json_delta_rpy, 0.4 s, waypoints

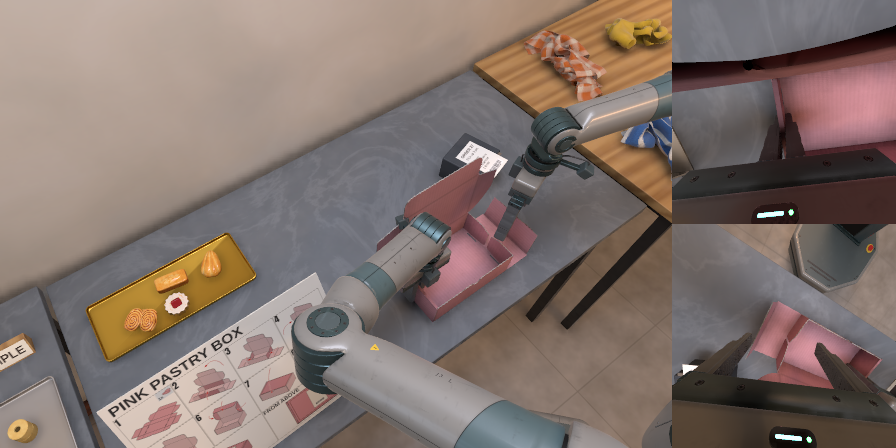R 559 -161 126, -3 9 -100, -35 93 10, 118. L 571 106 16, 1 0 -100, 1 -100 0, 6. Base. Camera 244 514 1057, 47 -30 -83, -56 -83 -2

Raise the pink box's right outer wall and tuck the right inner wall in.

{"right": {"position": {"x": 14.8, "y": -2.2, "z": -17.8}, "rotation": {"roll": -1.6, "pitch": -0.6, "yaw": -19.7}}, "left": {"position": {"x": 0.0, "y": 0.3, "z": -6.9}, "rotation": {"roll": -0.2, "pitch": 0.1, "yaw": 0.1}}}
